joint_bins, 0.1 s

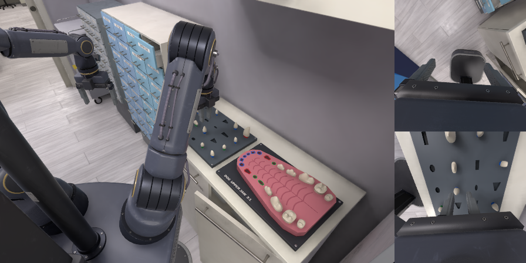R joints -8 30 -18 93 -13 56 -43, 489 -281 864, 0 0 -100, 69 -73 0, 26. L joints -22 24 -5 93 -18 70 25, 456 134 955, 0 0 -100, 0 -100 0, 110. Torso joints 428. Base. Camera -257 -352 1454, 74 11 -66, 11 -99 -4

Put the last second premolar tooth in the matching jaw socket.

125 136 129 123 129 126 134 61 128 128 128 128 128 128 128 255 128 128 128 128
